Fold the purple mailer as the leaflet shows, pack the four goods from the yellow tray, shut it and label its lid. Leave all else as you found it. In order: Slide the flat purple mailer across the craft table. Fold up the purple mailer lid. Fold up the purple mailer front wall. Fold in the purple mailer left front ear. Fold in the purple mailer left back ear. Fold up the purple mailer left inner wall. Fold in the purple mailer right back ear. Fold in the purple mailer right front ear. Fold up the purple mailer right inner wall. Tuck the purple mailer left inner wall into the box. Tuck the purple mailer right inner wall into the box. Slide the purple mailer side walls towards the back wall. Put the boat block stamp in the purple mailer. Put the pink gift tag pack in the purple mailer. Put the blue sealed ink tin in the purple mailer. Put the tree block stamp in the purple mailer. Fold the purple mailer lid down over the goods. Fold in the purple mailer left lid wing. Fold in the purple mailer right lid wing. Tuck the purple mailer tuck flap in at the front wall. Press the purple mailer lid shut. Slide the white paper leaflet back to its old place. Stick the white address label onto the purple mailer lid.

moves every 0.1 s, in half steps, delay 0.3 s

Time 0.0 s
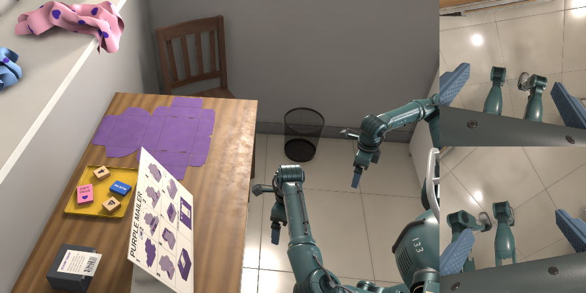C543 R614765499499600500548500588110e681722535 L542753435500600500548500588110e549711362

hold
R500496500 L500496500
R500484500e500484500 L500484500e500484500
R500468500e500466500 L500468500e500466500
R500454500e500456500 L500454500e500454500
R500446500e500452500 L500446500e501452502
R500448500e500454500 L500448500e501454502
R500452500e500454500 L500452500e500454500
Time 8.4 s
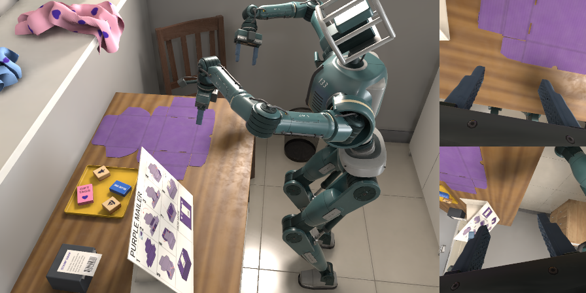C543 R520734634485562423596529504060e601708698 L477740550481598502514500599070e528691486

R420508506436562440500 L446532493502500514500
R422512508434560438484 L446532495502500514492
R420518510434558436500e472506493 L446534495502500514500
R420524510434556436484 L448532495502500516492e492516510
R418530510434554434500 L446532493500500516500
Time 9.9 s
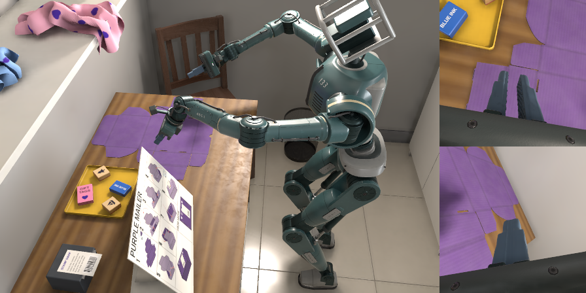C543 R457757643412533465455418535000e573717688 L434766546444583508514500599014e521711494

R436572514445578456500 L464552497500500508500
R450564509453570465500 L476552499500500506500
R460548507465560477500 L484546500
R468540509472556483500 L488540500
R476528507480542487500 L492530500500500502500
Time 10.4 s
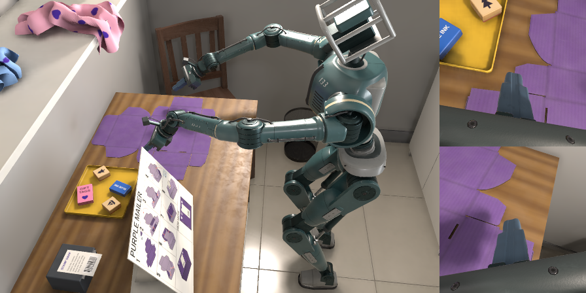C543 R439777648423563495475476594000e553725670 L421777545436576509514500599000e520720503

L496516500
hold
hold
hold
hold
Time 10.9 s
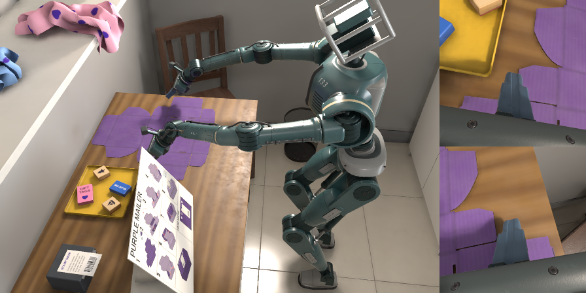C543 R432786649434575509513500599000e542731649 L418786545434574509514500599000e520727509

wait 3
B501500500
B509498503
B519495506
B524493508
R496504500 B518495506
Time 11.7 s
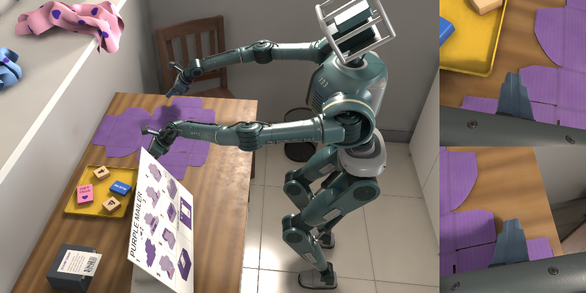C543 R432786649434575509513500599000e542731650 L418786545434574509514500599000e520727509

hold
hold
hold
hold
hold
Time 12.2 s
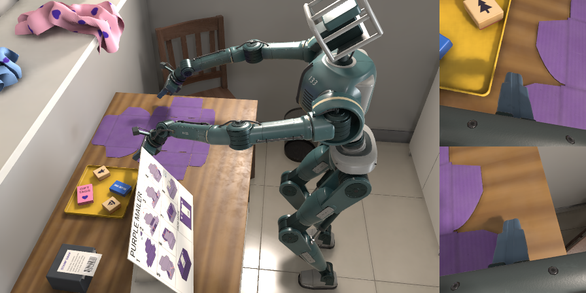C543 R422786649434575508511500599000e533731651 L410786545434575508512500599000e513727510

hold
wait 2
R504506498500500498500 L506504498500500498500
R518524494498500492500 L530522494500500492500
R530542492498500488500 L548540492500500488500
R522546492498502490500 L538548496500500490500
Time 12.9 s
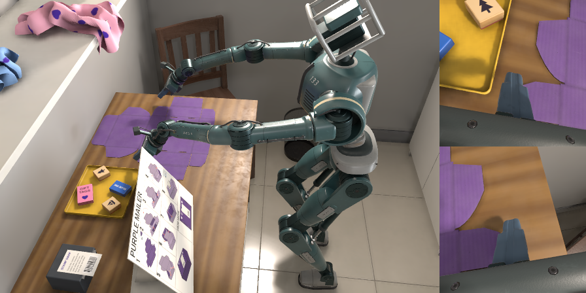C543 R423786649434575508511500599000e533731651 L411786545434574508512500599000e514727510

R508540496 L518542500
R500524498500500500500 L504528502
R504518498 L502514502
R512516494 L508512506
R518516488 L516512510
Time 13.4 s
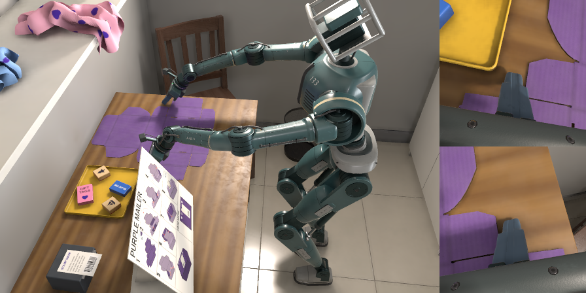C543 R427794647439579507512501599000e534734651 L419795544439579508512500599000e514729504

R518516488 L518512510
L514512508500500496500
hold
hold
B498500500
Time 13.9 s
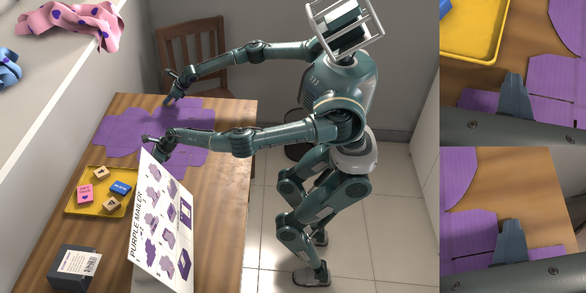C543 R428794646437577508512500599000e535733655 L420795544437578507511500599000e514728502

B489500500
B474500500
B459500500
B452500501
B454500501
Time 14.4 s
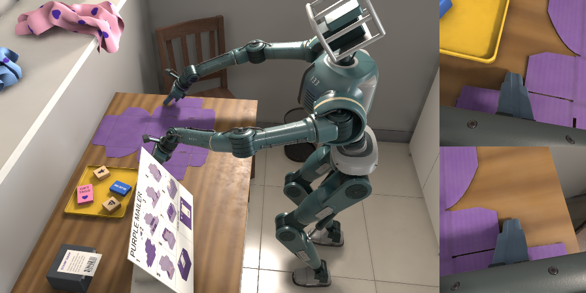C543 R429794646437577508512500599000e537733655 L421795544437577507511500599000e516728502

B466500500
B483500500
hold
hold
hold
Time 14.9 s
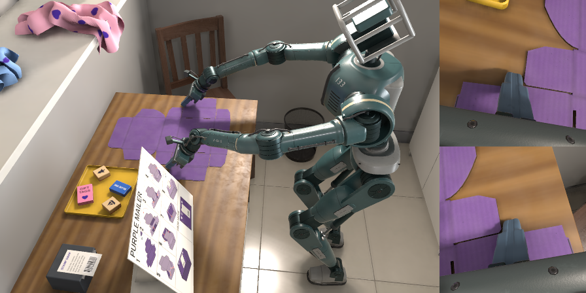C543 R451794642437577507511500599000e558733652 L444795541438578507511500599000e537728499

hold
hold
hold
R508506498 L506506502
R538506492500496498500 L530506504500496498500
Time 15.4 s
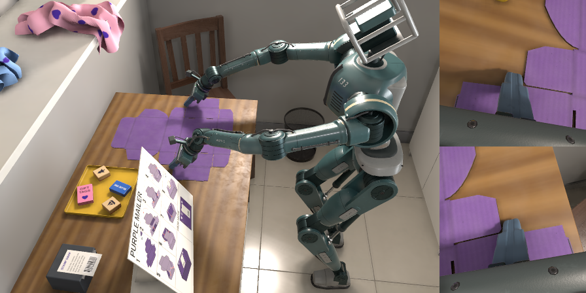C543 R453794642438578507511500599000e559733652 L446795541438578507511500599000e538728499

R572508485500494496500 L560508504
R594508485 L584508499
R598506485 L594508493
R600508487500502498500 L598510489
R600508489 L602510489500502498500
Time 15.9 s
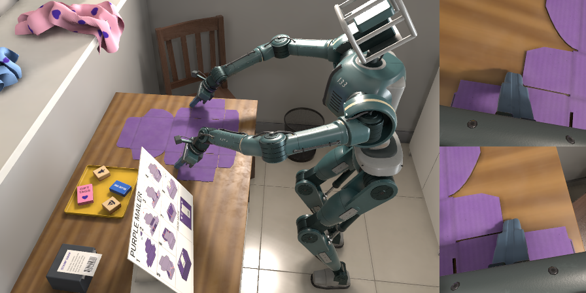C543 R462794640438578506509500600000e563731661 L453795542439579506509500600000e539726493

R600508489498502496500 L602510489
R600508489498502496500 L602512489498502496500
R600508489500502496500 L602512489498502496500
R592508489500502496500 L596512491
R572508491 L578512491500502494500
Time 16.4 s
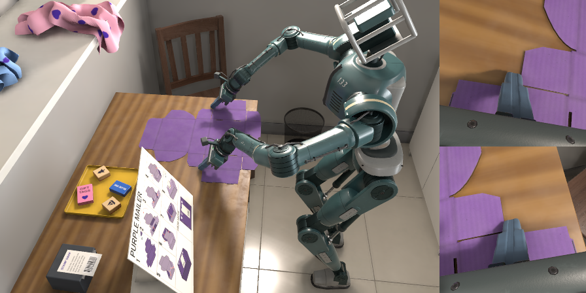C543 R487794637438578507511500599000e576730678 L477795539437578507510500599000e544723476

R548508494 L554512496
L532512498
R512510498
hold
hold
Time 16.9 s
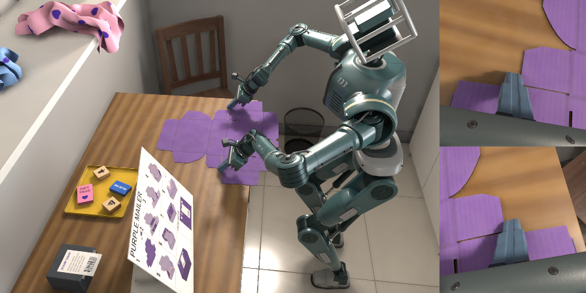C543 R504794635437578508512500599000e586731686 L495795537437577508512500599000e550725466

R512510498500502494500 L512512500498502494500
R528508498 L518512502498502492500
R536508498498502492500 L520512502500502490500
R526508500 L516512502500502492500
hold
R506508500
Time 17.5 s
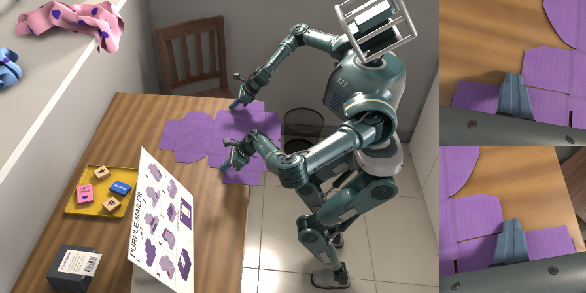C543 R507794635438578508513500599000e587731686 L496795537439579507512500599000e550725466

hold
R504502502 L504506500
R496488510502500498500 L496488496
R484470520494498500510 L506470498
R470458528474496502500 L546454514500502500500e504476492
R462462528456494502522 L586458531500504498500e500480498
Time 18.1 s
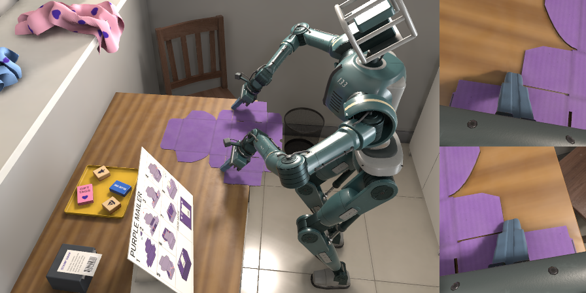C543 R508794636440580508513500599000e588731687 L497795537440580508513500599000e550724466

R458476516442492502500 L602476545498510494500e490488514
R458490502436492504520 L598494551498512490500
R460492500438494504500e514530502 L590504549498512490500
R462490500442496504500e510550494 L584504547498512492500
R464492500442494502514e504572484 L586504547498514492500
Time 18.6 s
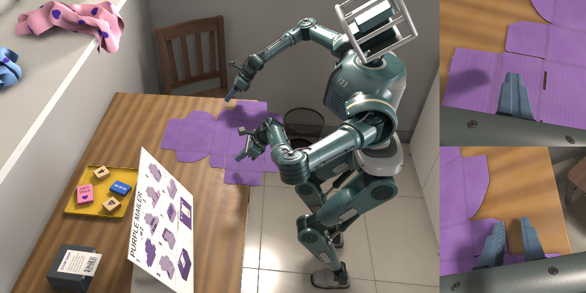C543 R500787641439576478508534594026e595727692 L514787543443582510518500598000e550720465

R462492500438494502500e496584472 L592504551498514490500
R458490500434492504518e484590456 L596510555498514490500
R456486502428492507500 L594528561498510492500
R456484506430492506518 L578544555500506496500
R464486508440494504500e447558424 L546544534
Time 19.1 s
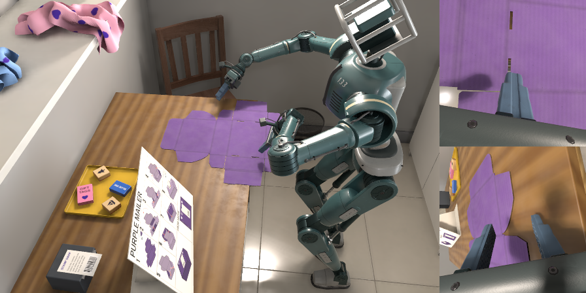C543 R490784641440550438502579561054e597741689 L538787556451586515530500596000e544722476

R470488506452496504500e445538426 L514538510
R474494506458498502500e435516424 L498534500
R478494480470498502500e454512438 L496526498
R486500440486498500500e490526462
R489502416e514534478 L500504500
